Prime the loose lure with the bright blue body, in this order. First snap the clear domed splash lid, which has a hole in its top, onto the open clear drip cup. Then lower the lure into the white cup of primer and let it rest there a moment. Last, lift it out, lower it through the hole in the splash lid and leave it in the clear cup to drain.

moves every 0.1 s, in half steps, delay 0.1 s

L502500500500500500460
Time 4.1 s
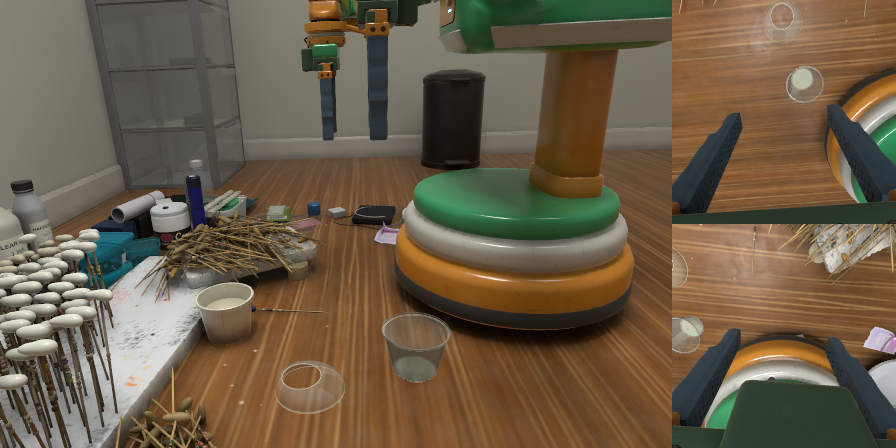C520 R497535446499600500506500600080e512480495 L511524373499600500506500600080e556476349

R500500510 L502500500500500500460
R497500526 L500498500500500500460
R489498551 L500498502500500500460
R484498576 L502500502500500500476
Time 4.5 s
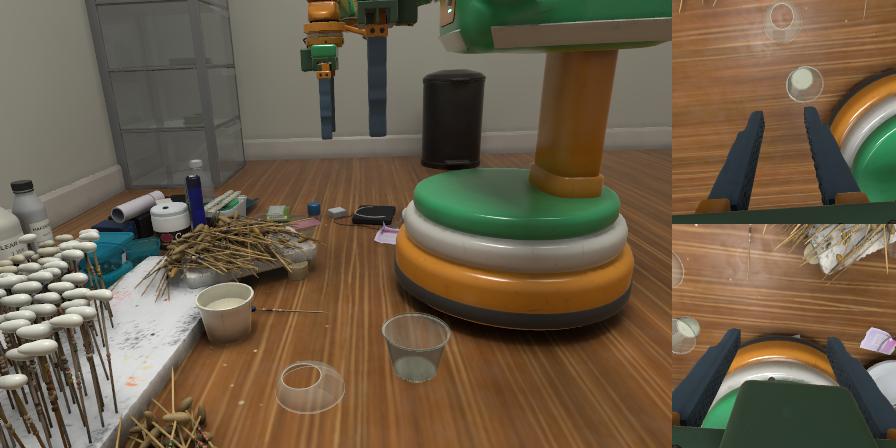C520 R497535450500600500506500600080e512480497 L511524373499600500506500600027e556476349

R481498596 L502500500
R480498604
R479498606
R477498608
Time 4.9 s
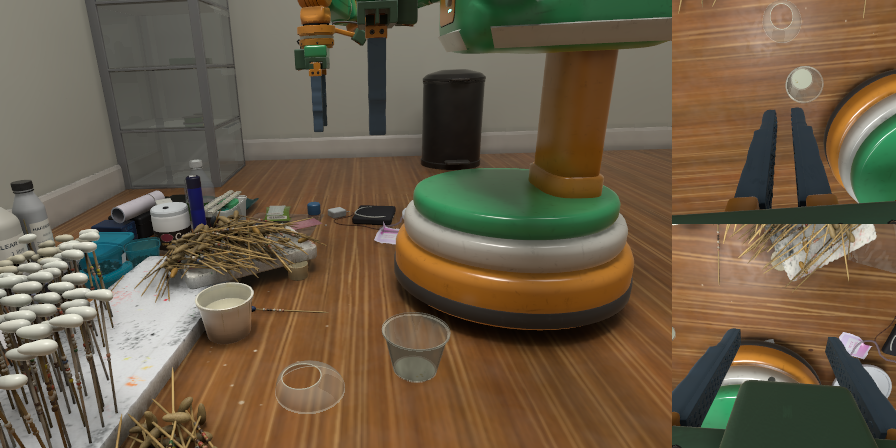C520 R492534473500600499506501600080e518480518 L511524373499600500506500600013e556476349

R477498610
R477498608
R480498604504500501500
R481498600
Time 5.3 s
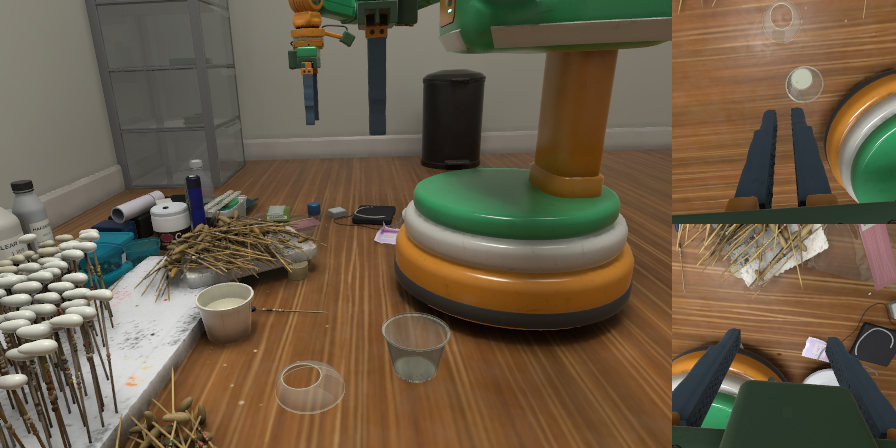C520 R487534496500600499506501600080e525478530 L511524373499600500506500600013e556476349

R484500585
R489500559
R493498533
hold
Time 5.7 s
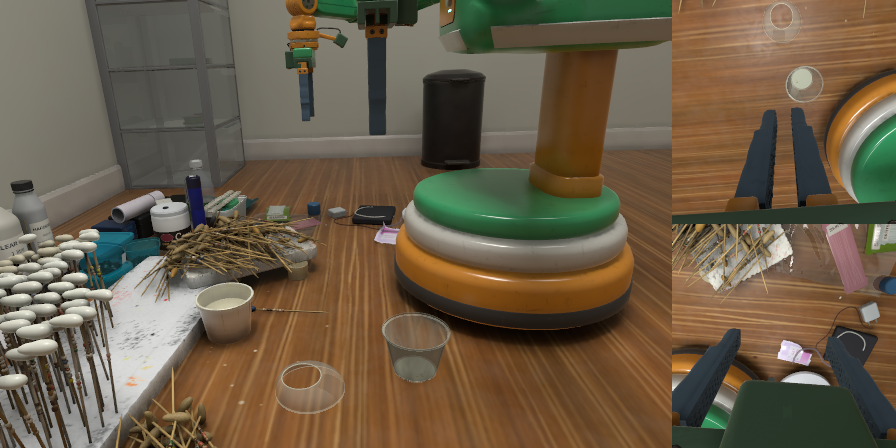C520 R484533509499600499506501600080e529477534 L512524373500600500506500600013e556476349

hold
hold
hold
L500502500500498500500
L496506501504492499500
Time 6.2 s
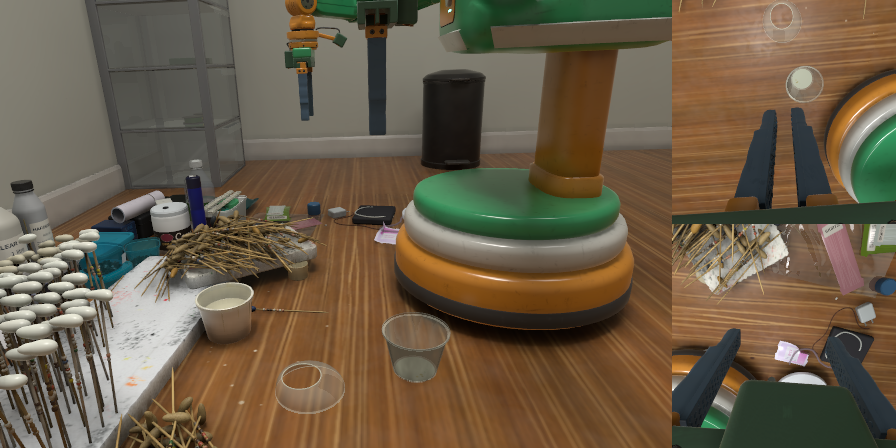C520 R484533510499600500506500600080e529476534 L512524373500600500506500600013e556476349

L491514502509486498500e498512502
Re498494500 L489522504513480499500e497522505
L484532507515474497500e494526507
L480540508518470494500e488526508
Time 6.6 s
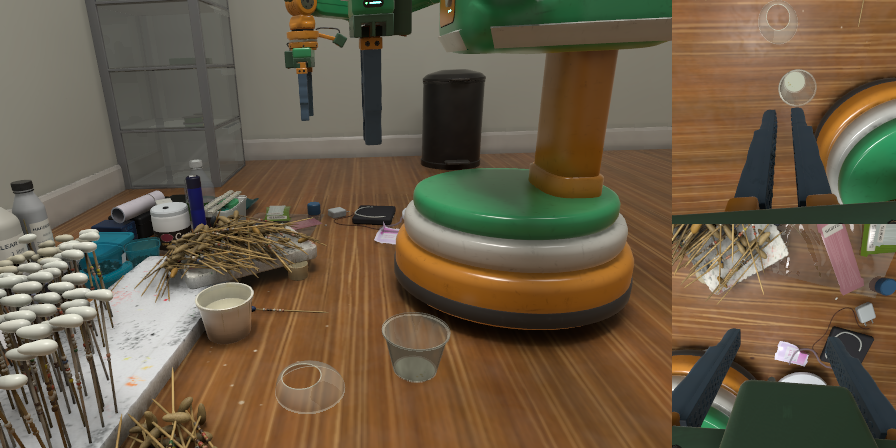C520 R484533510499600500506500600080e529476534 L510527373501600506496494600013e555478350

L475546511518468492500e481530510
L474552517518466492500e479534514
L471558520516466491500e474534517
L469562522513468488500e465532519
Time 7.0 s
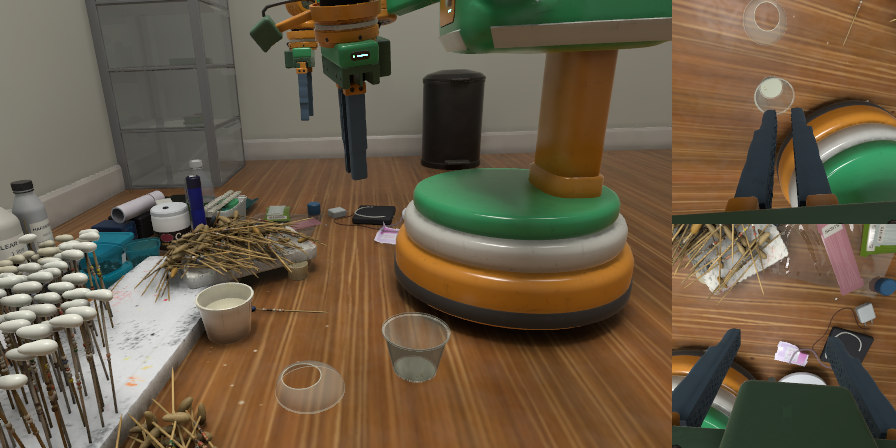C520 R484533510499600500506500600080e529476534 L505537375504598521471481594013e552484352

L468564524507472487500e459526522
L469562522501476488500e456520523
L468556514496478489500e454512525
L468548507491482492500e452506524
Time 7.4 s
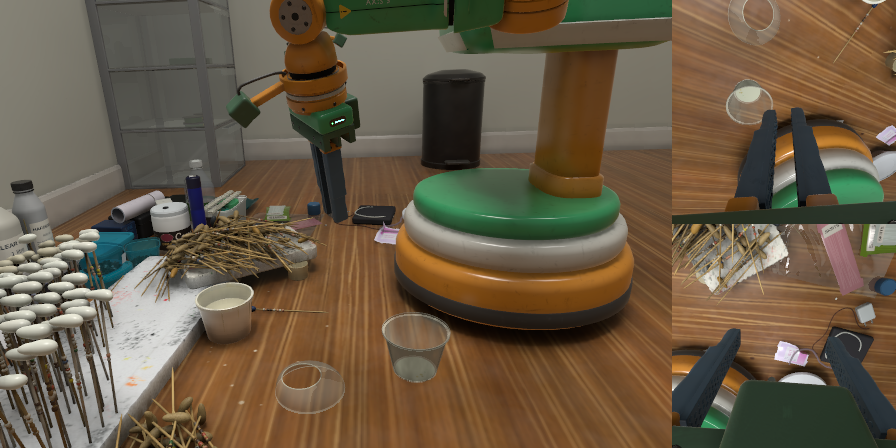C520 R484533510499600500506500600080e529476534 L497553380510595528448481583013e540491359

L468540497485486495500e454500523
L468532489482488496500e459496522
L469522483482490498500e463492521
L472514478482492500500e472490516
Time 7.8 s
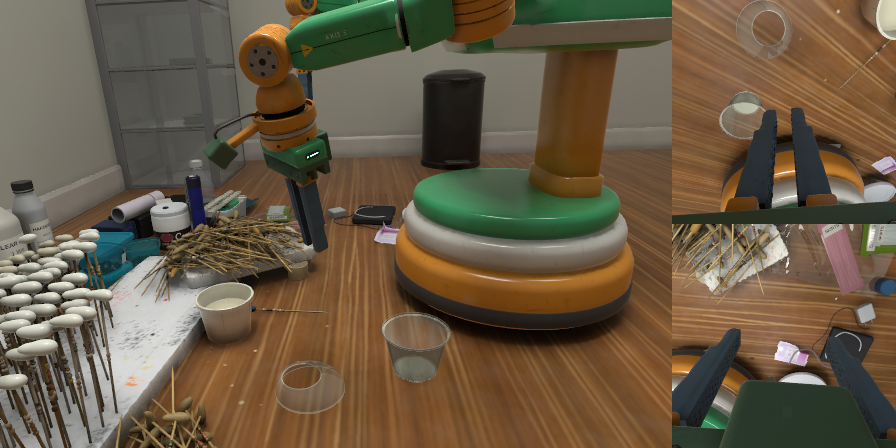C520 R484533510499600500506500600080e529476534 L490561379513597520438492578013e531491364

L476508478483494503500e477492513
L481504484487496503500e484492509
L490500490493498503500
L497500495
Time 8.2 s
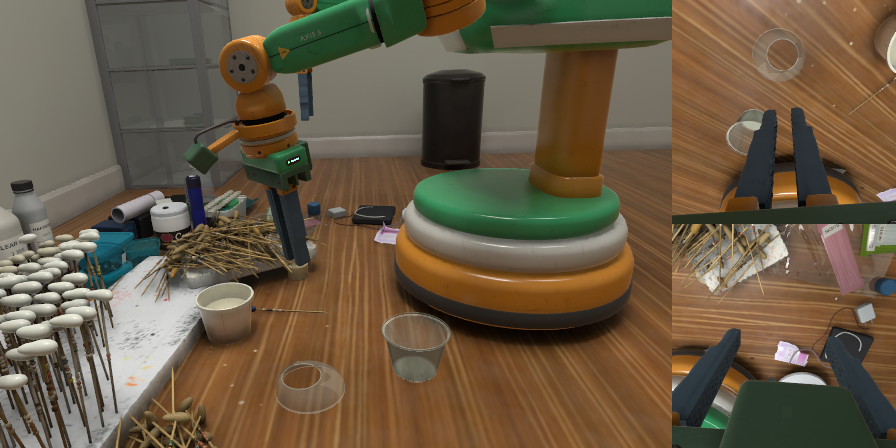C520 R484533510499600500506500600080e529476534 L486563375512599511435499576013e527489366

hold
hold
hold
R500504500 L502502500
R500514500e498512498 L502512500e498512502
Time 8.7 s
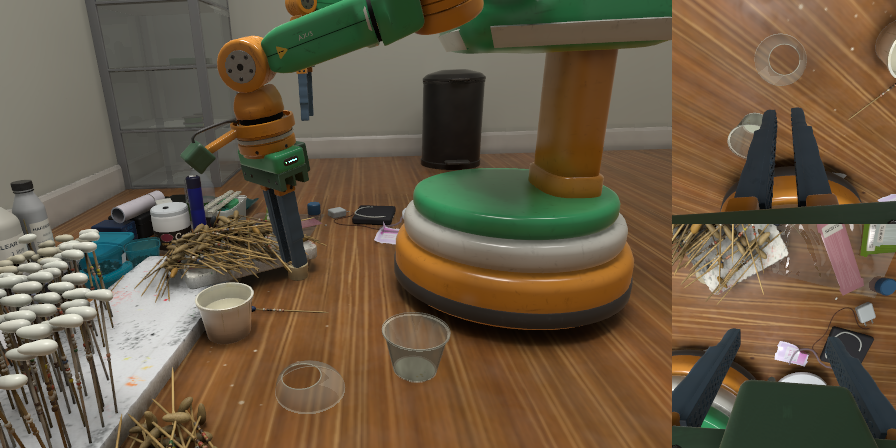C520 R484533510499600500506500600080e529476534 L485563375511599510435500576013e527489366

R502526500e498526500 L500524500e498526502
R502536500e498536500 L500536502e498538502
R500546500e498542498 L500546502e497544503
R500550500e498546498 L500550500e497546505
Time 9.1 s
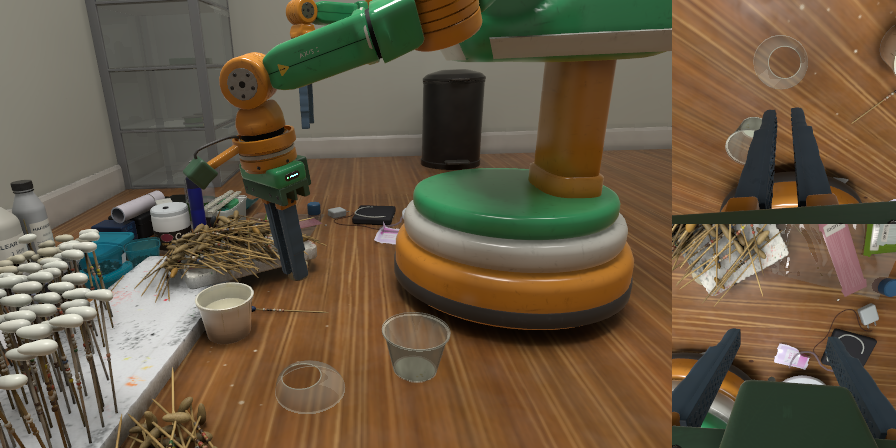C520 R484540510499600500506500600080e529483534 L485570375511599510435500576013e527496366

R502544500e498544498 L500544500e497544503
R502538500e498540500 L500538500e500540500
R500542500e498542500 L502540500e500542500
R500540500e498542498 L502538500e500542500
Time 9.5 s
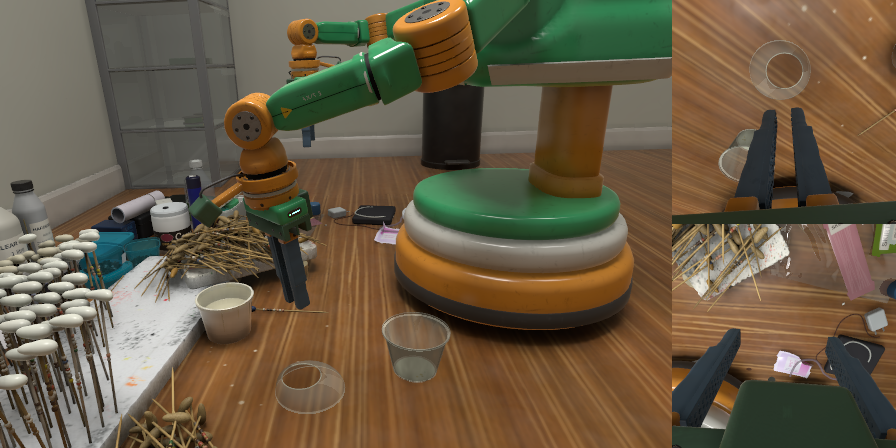C520 R484549510499600500506500600080e529490534 L485579375511599510435500576013e527504366

R502538500e498540498 L500538500e498540502
R502536500e498538500 L500538500e498538502
R500538500e498538498 L500538500e498540502
R500538500e498538498 L500536500e500540500
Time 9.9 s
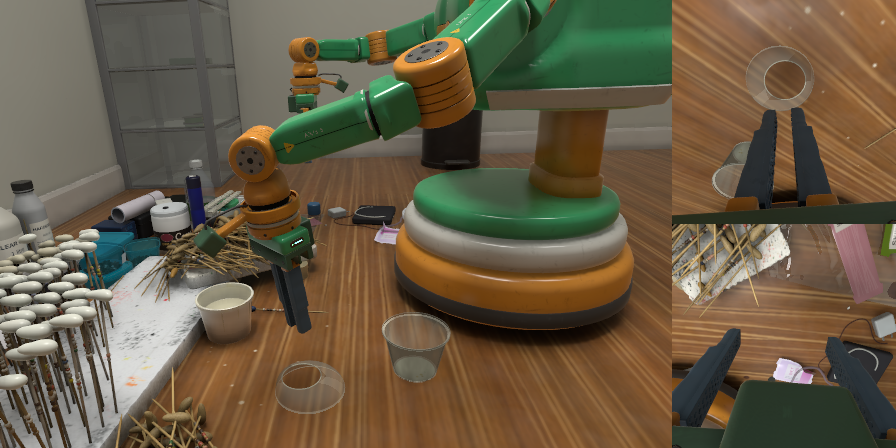C520 R484558510499600500506500600080e529499534 L485588375511599510435500576013e527512366

R500540500e498540498 L500540500e500540502
R502536500e498540500 L500536500e500538500
R502532500e498538500 L502532500e500538498
R500524500e498532500 L500522500e501532496
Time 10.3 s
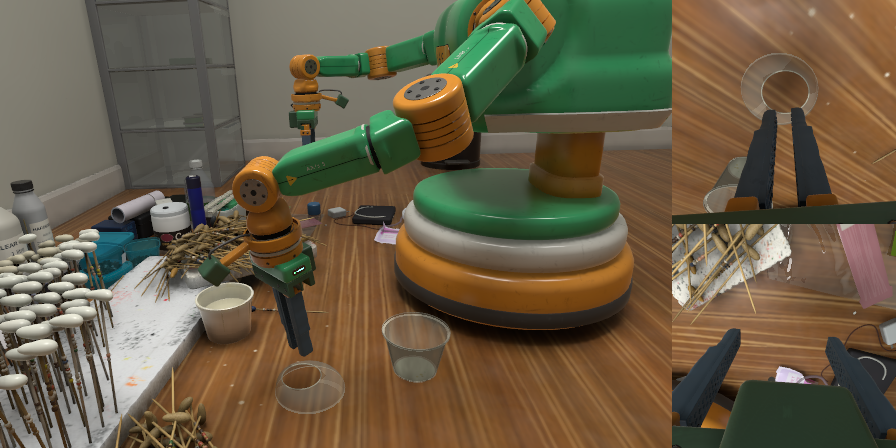C520 R484566510499600500506500600080e529508534 L485596375511599510435500576013e527521366

R500512500 L500512500e500518498
hold
hold
hold
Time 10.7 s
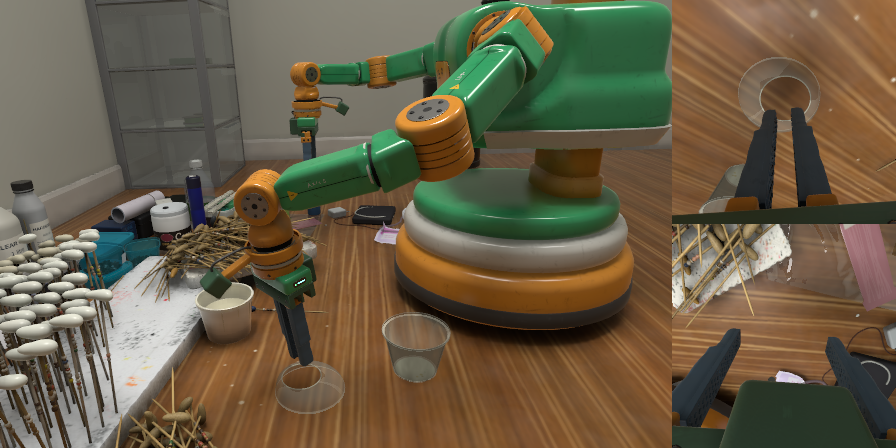C520 R484569510499600500506500600080e529512534 L485599375511599510435500576013e527525366

hold
L500510502
L499522504
L501534506498500500500
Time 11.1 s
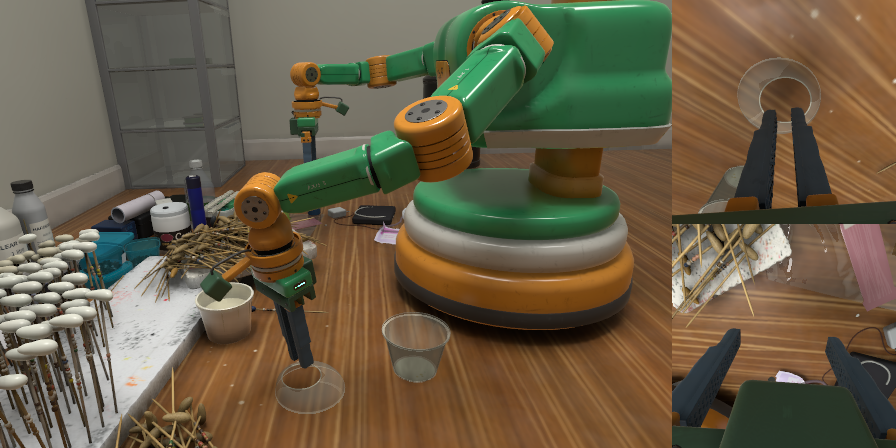C520 R484570510499600500506500600080e529512534 L485601375511599510435500576013e527526366

L501538506
L501530504
L503520503500500500515
L502512502
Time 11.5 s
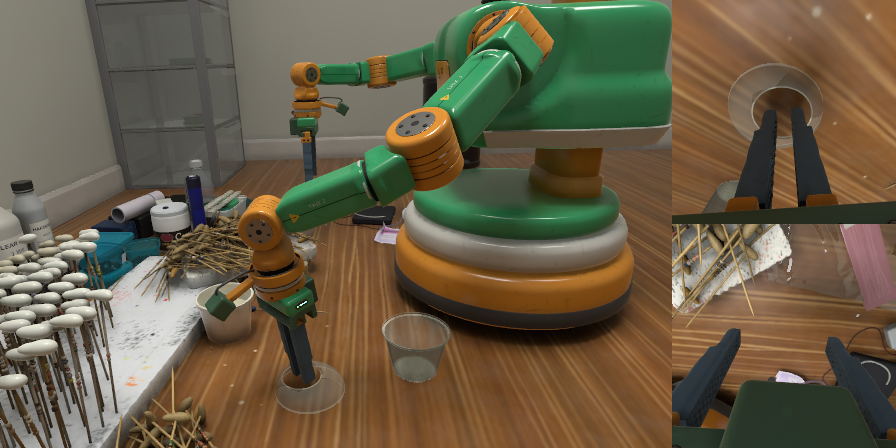C520 R484570510499600500506500600080e529512534 L485608376512599509435501576013e525529370

hold
hold
hold
hold
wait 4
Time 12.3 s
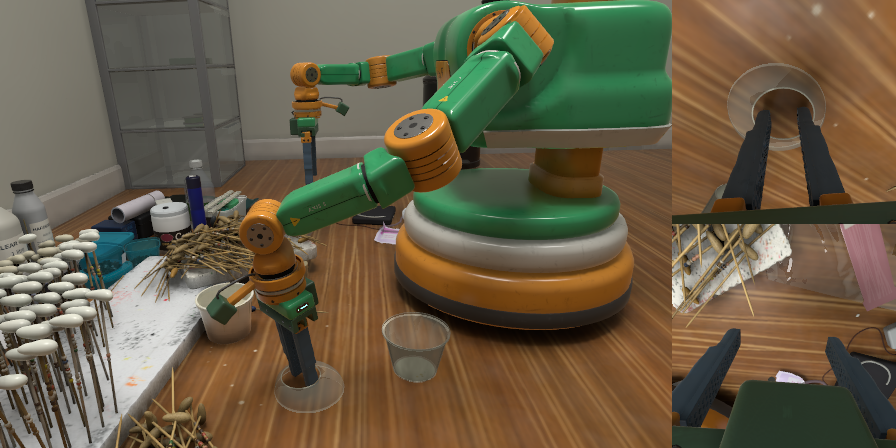C520 R484570510499600500506500600080e529512534 L485609376512599509435501576024e525530371

hold
hold
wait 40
L506486501500502502500
L512466503500504502500
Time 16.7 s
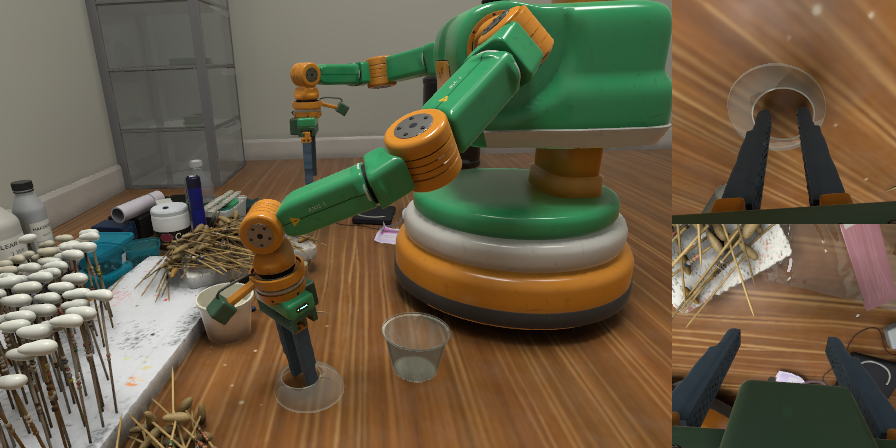C520 R484570510499600500506500600080e529512534 L486609377512599509435501576024e525530371

L522438505500508500500
L533420507500510500500
L548422512502514500500
L564436516502516498500
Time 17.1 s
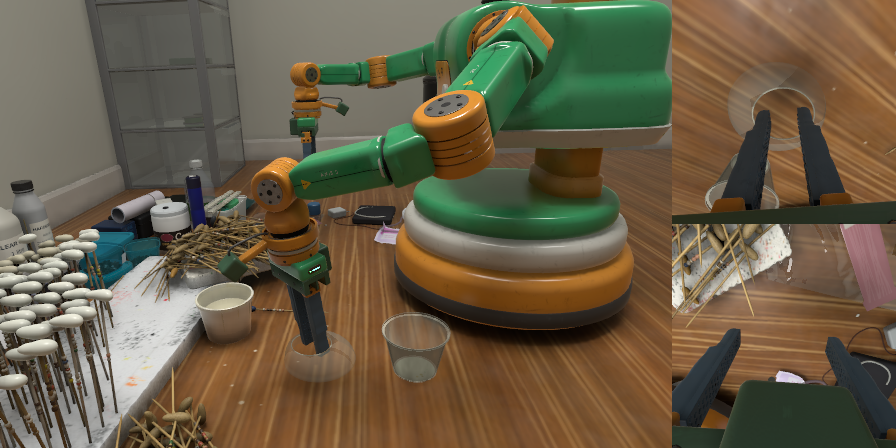C520 R484570510499600500506500600080e529512534 L491595378511599508440500580024e531524362

L582460518501518496500
L596480520501522496500
L599490523502522498500
L593494522502520498500
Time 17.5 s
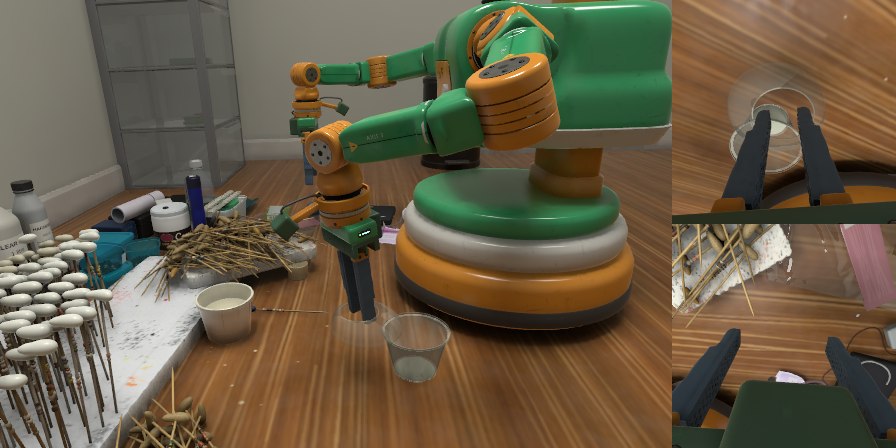C520 R484570510499600500506500600080e529512534 L509587382512599506453501588024e542516353

L572498517503514497500
L549498510501510496500
L525498505
hold
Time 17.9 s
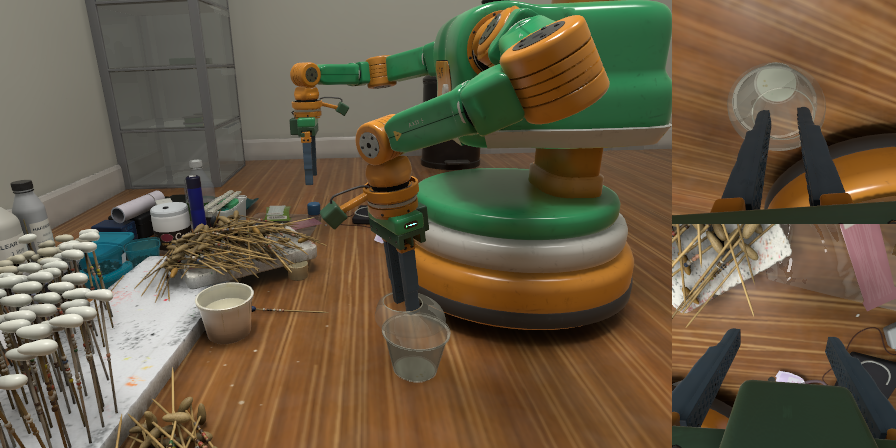C520 R484570510499600500506500600080e529512534 L523587385513599505462501593024e549509350

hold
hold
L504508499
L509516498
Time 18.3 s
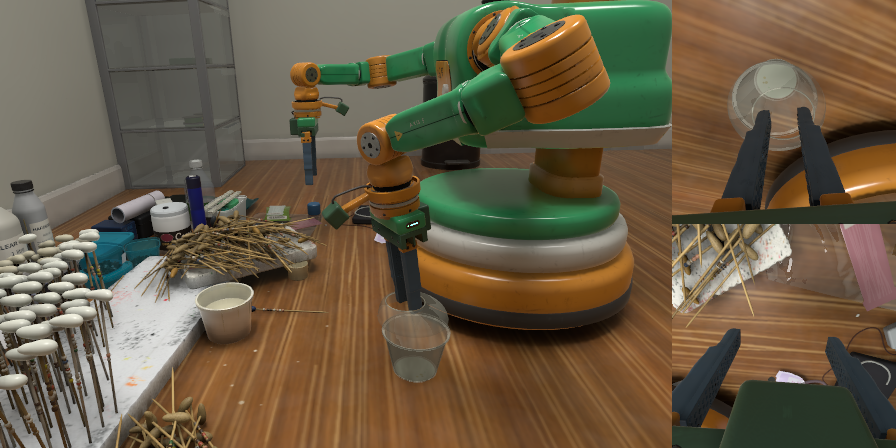C520 R484570510499600500506500600080e529512534 L523587385514599505462501593024e549509350

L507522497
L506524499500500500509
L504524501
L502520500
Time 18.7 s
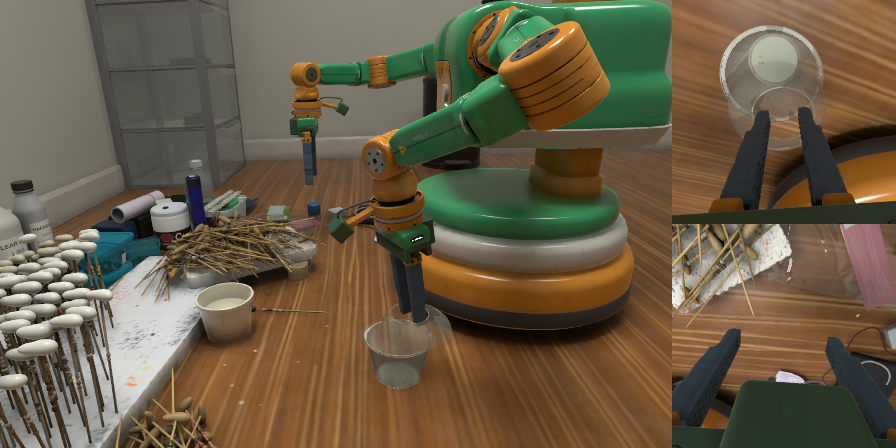C520 R484570510499600500506500600080e529512534 L525592385514599505462501593026e549511350

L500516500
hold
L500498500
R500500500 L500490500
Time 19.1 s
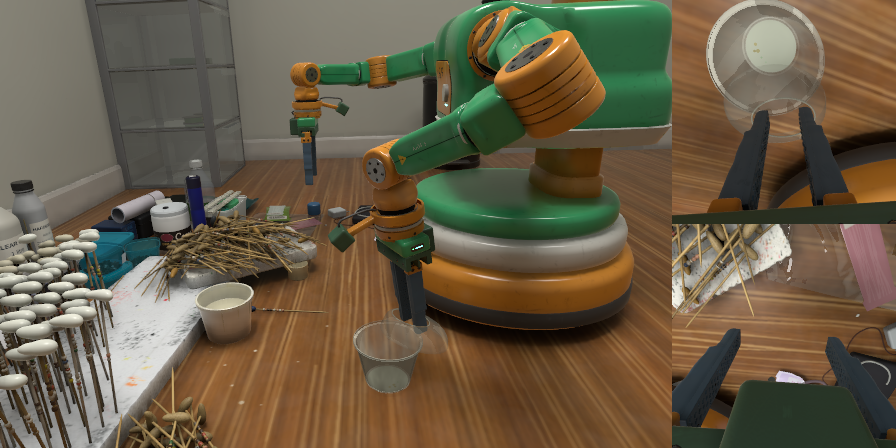C520 R484570510499600500506500600080e529512534 L525594385514599505462501593027e548512351

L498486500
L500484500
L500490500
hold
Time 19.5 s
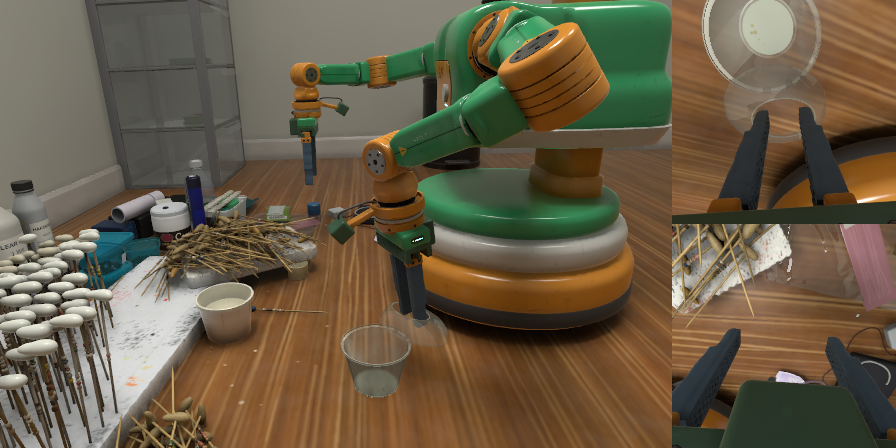C520 R484570510499600500506500600080e529512534 L525591385514599505462501593027e549511350

hold
hold
L500494500
L500486500
L502484500
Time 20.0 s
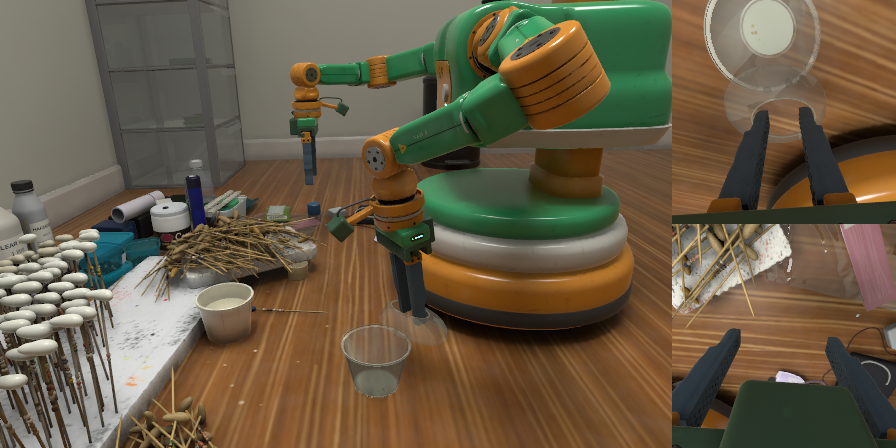C520 R484570510499600500506500600080e529512534 L525590385514599505462501593027e549510350

L502486500
hold
hold
hold
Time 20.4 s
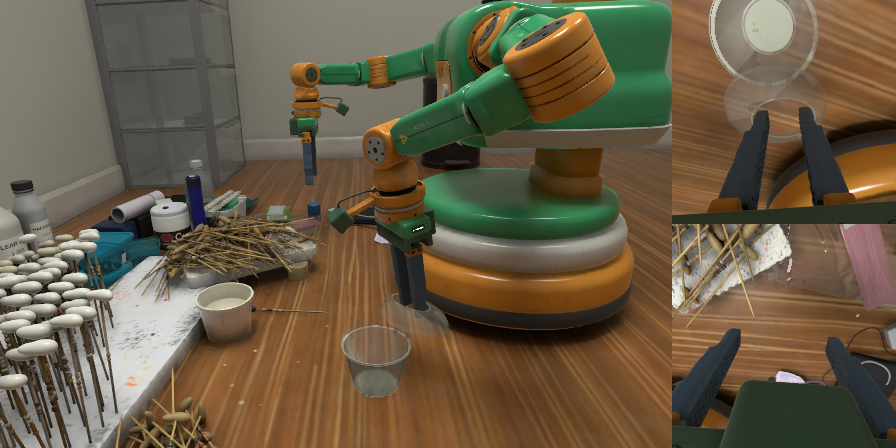C520 R484570510499600500506500600080e529512534 L525588385514599505462501593027e550509350

L493500496503500497500
L482500490504500491500
L469502483506500483500
L459502479509500477500
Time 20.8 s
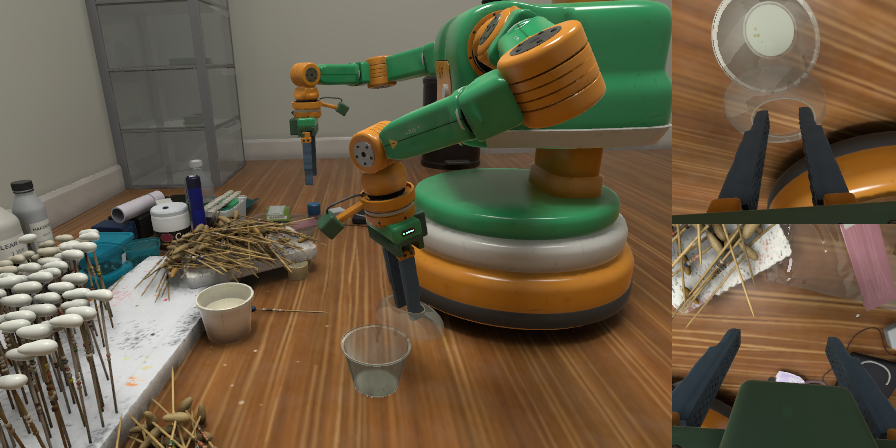C520 R484570510499600500506500600080e529512534 L522588384519598507462501593027e549510350

L454500478509500475500e450536524
L456500478507500477500
L465500482506500483500
L478500489504500489500
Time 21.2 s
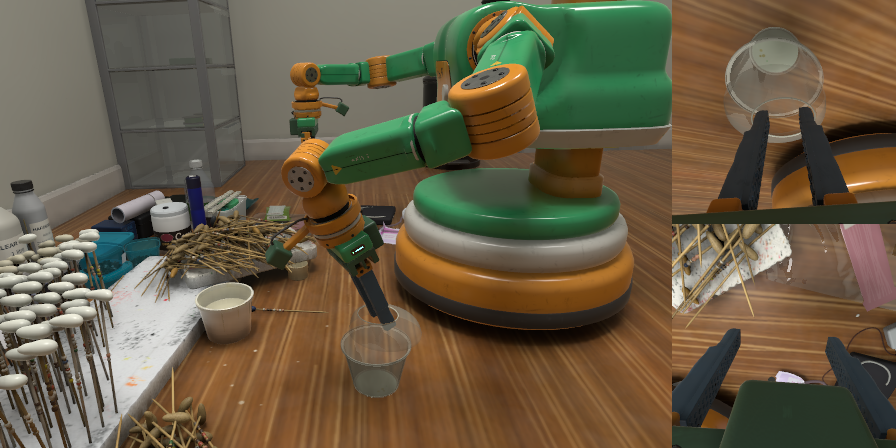C520 R484570510499600500506500600080e529512534 L513588379537592515462500592027e538518355

L489500496501502494500
hold
L500500500498500502500
hold
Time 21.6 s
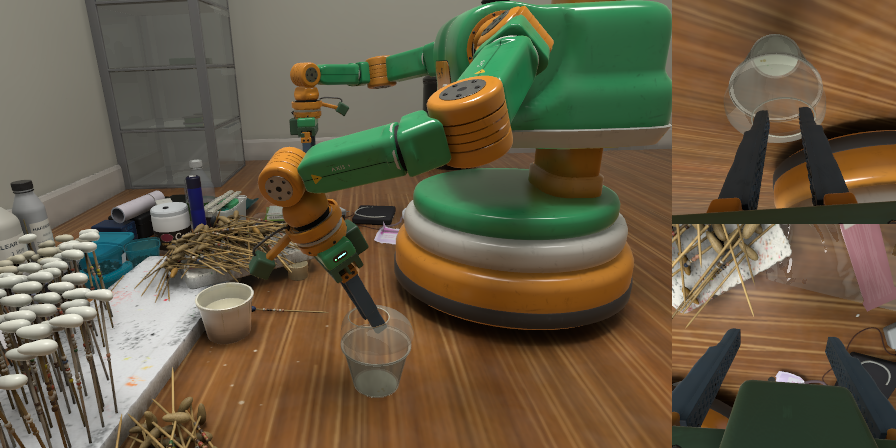C520 R484570510499600500506500600080e529512534 L511588378540590516462500593027e534520358

hold
L500506500
L498514500
L498520500
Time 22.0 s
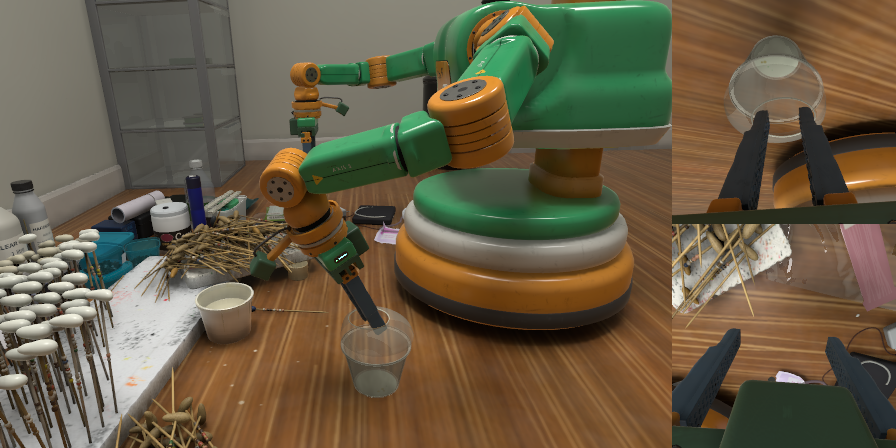C520 R484570510499600500506500600080e529512534 L510589378540590516462500593027e534521358

L500520500
L500520500
L500518500
L500518500
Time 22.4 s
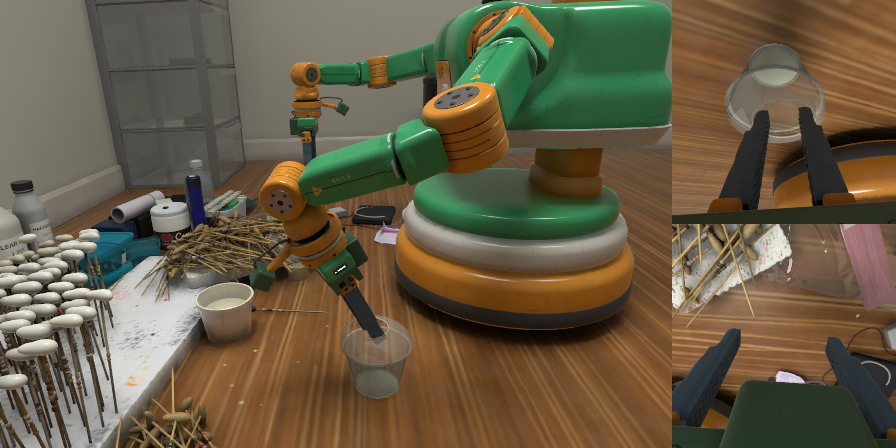C520 R484570510499600500506500600080e529512534 L510593378540590516462500593026e533523360

hold
L503506503
L503500503
L503492503
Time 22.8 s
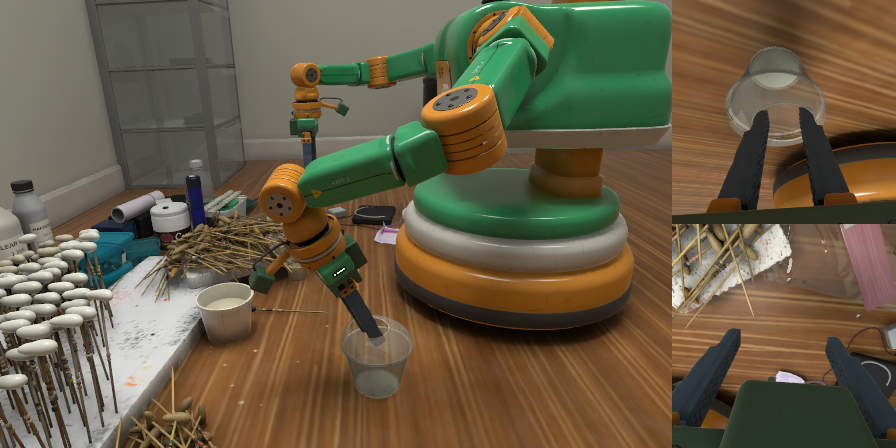C520 R484570510499600500506500600080e529512534 L510593378540590516462500593028e533523360

L502486500
hold
hold
hold
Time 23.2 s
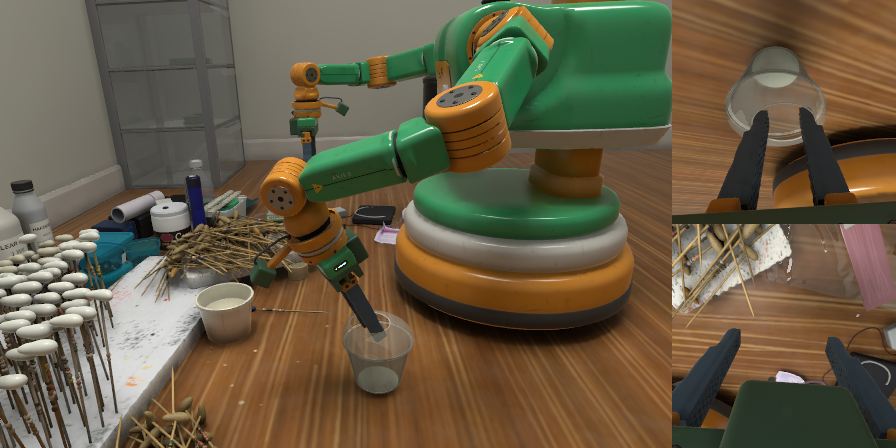C520 R484570510499600500506500600080e529512534 L510591378540590516462500593028e534522359

L507496504
L516494510
L532494515
L545496520
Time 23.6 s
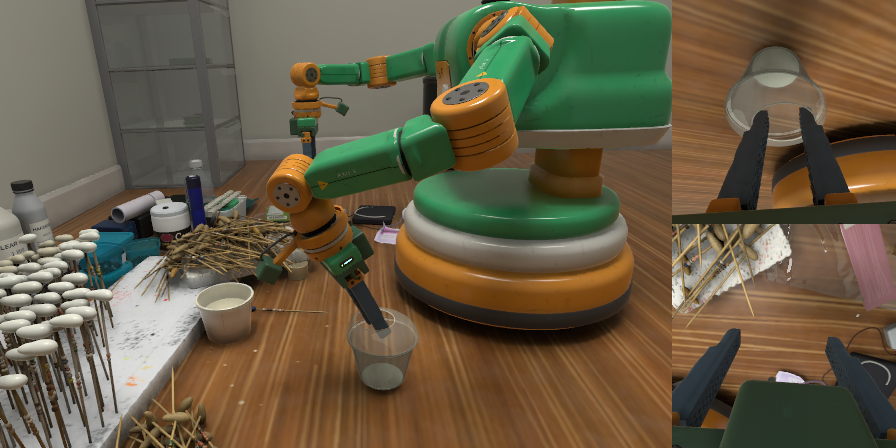C520 R484570510499600500506500600080e529512534 L513591380540590516462500593028e535521358

L548498523
L546502522
L535508516
L523510509
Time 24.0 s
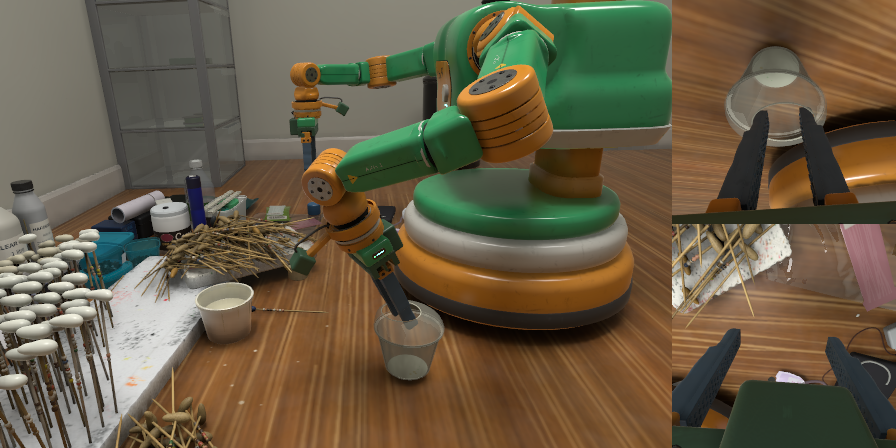C520 R484570510499600500506500600080e529512534 L523591384540591515462501593028e541518354

L511510504
L503508503
hold
L500502500
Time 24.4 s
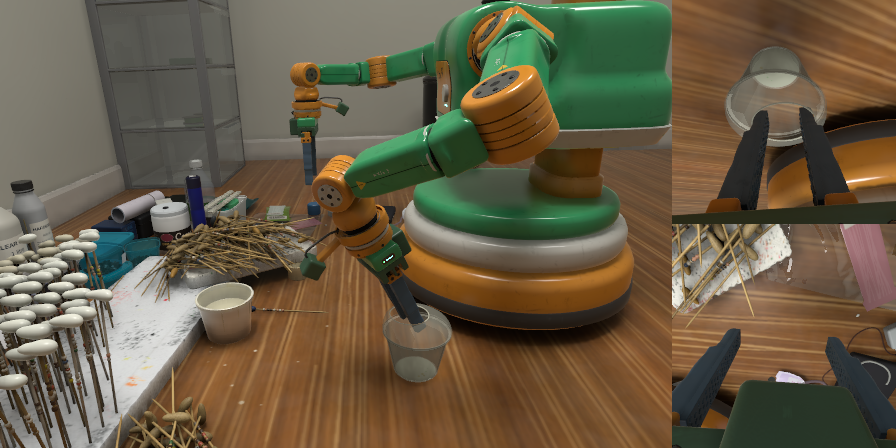C520 R484570510499600500506500600080e529512534 L525593385540590516462501593028e542519354

hold
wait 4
L500500500500500500490
L500500500500500500490
L500500500500500500490
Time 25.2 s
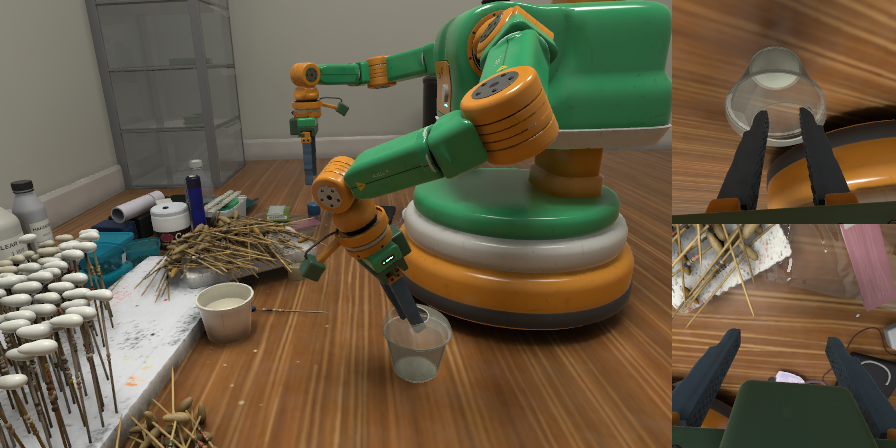C520 R484570510499600500506500600080e529512534 L525593385540590516462501593022e542519354

hold
hold
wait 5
L500496500
L496486499
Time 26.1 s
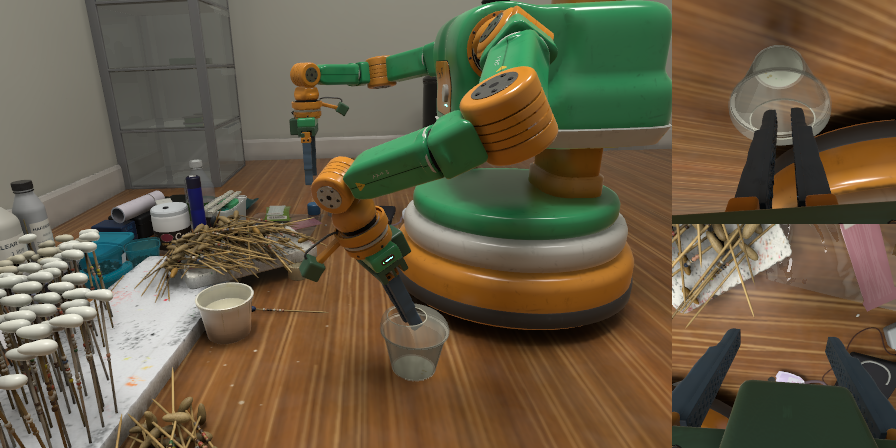C520 R484570510499600500506500600080e529512534 L525593385540590516462501593012e542519354

L492472498
L484456497500500502500
L475446503499502506500
L462456523494508519500
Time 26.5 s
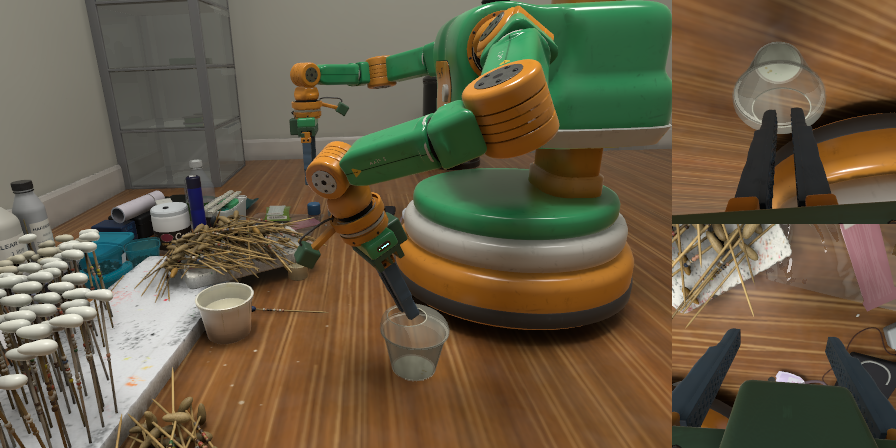C520 R484570510499600500506500600080e529512534 L523587385540590516462501593012e542517354

L448476544489514534500
L436494562486520546500
L428504577486524554500
L422508586489524561500
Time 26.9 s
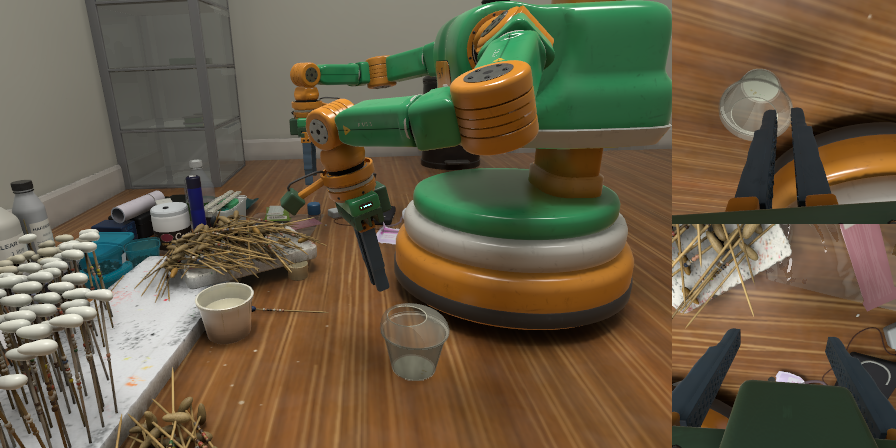C520 R484570510499600500506500600080e529512534 L510581395514599502474501597012e535520358

L422506588492524564500
L422502590494524564500
L423500590497524563518
L430506587500524557500
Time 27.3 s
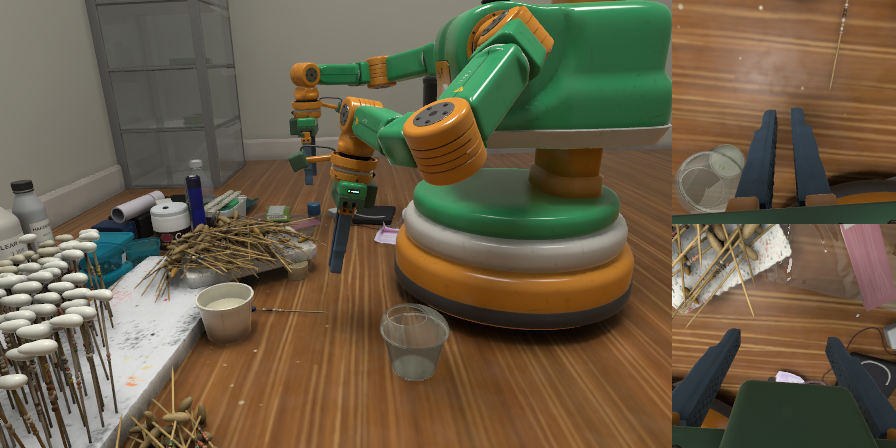C520 R484570510499600500506500600080e529512534 L495583411474596496490501599012e528528366

L443516576504522550500e494534540
L462542551503518535500e505528524
L482566527502512519500
L496582511502510509500
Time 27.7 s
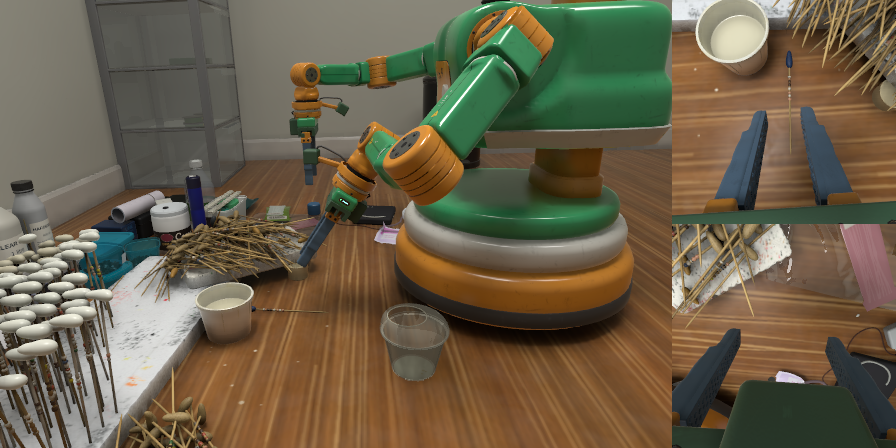C520 R484570510499600500506500600080e529512534 L482587426442581502504501600030e526536376

L502584502502508502500
L504568499
L504548501500504500500
L504524499
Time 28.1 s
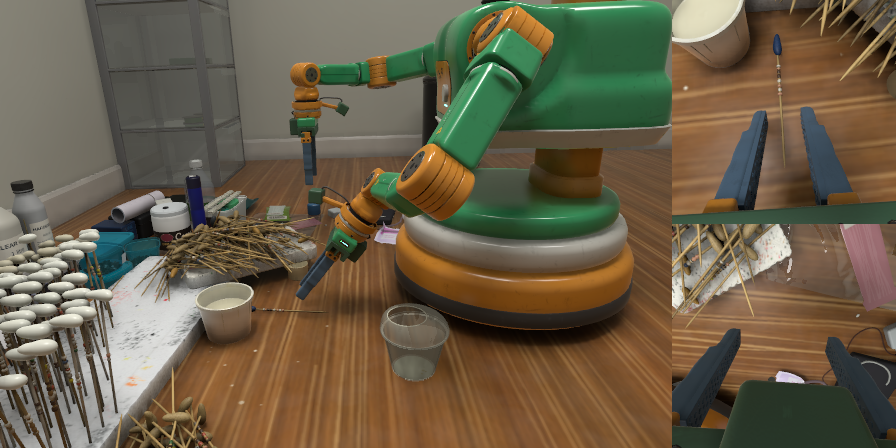C520 R484570510499600500506500600080e529512534 L481604428439579505509500600030e530541378

L502508498
hold
hold
L500500500500500498488
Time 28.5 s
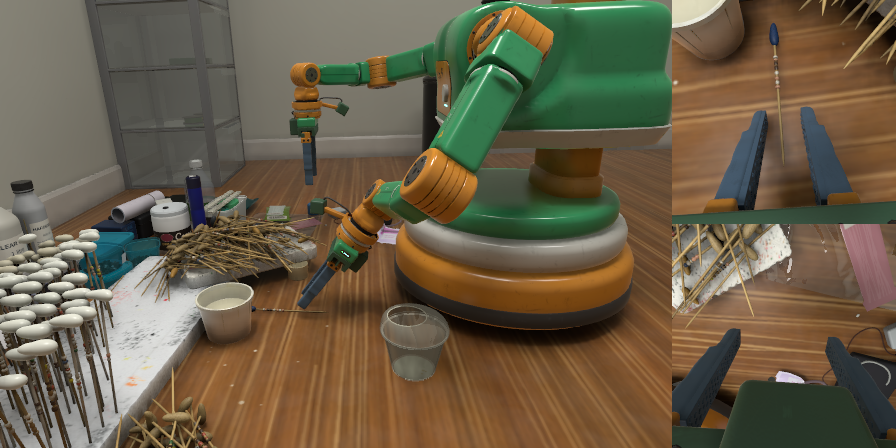C520 R484570510499600500506500600080e529512534 L481607428439579506510501599030e531542379

L502502498
L507506495
L507508495
L507508495
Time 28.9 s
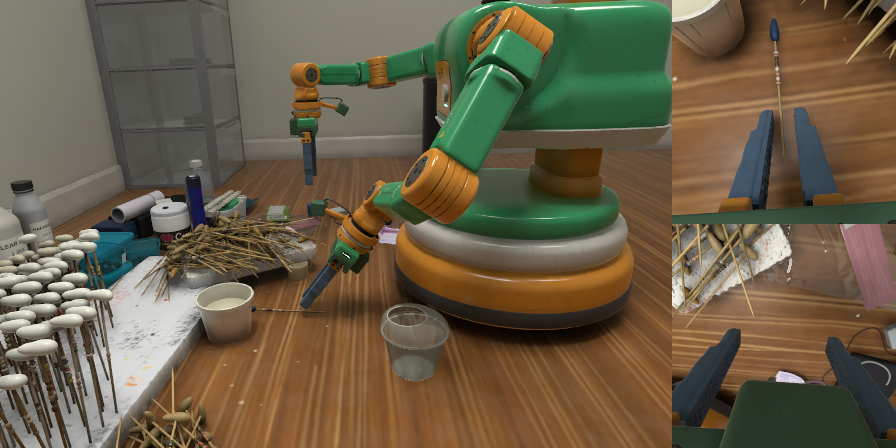C520 R484570510499600500506500600080e529512534 L482608427440580506510500599018e531542378

L505508497
L502510498
L500510500
L500510500
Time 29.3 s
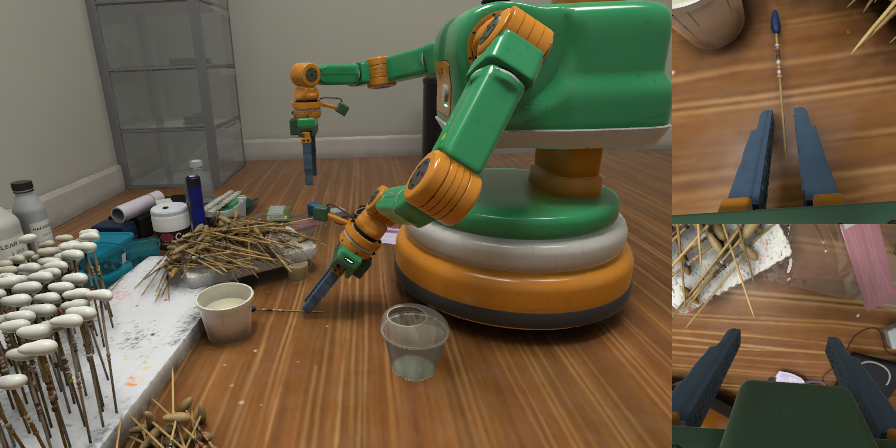C520 R484570510499600500506500600080e529512534 L483610426440580506510500599018e532543378

L500510500
L502510502
hold
L500500500500500500482
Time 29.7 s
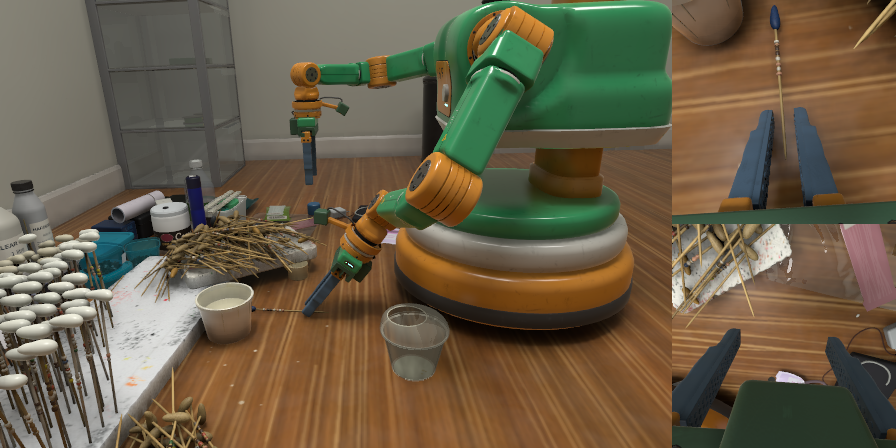C520 R484570510499600500506500600080e529512534 L483611426439579506510501599018e533543379

hold
hold
hold
hold
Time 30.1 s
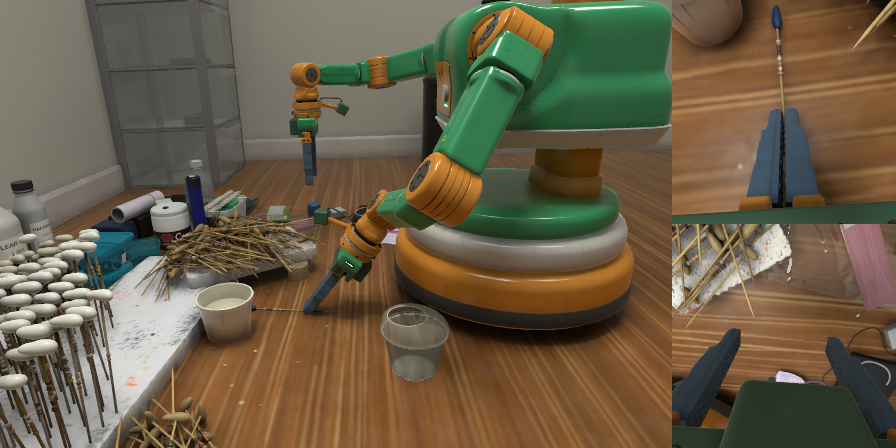C520 R484570510499600500506500600080e529512534 L483611426440579506510501599002e533543379

hold
L500492500
L500484500
L500476500
L500472500
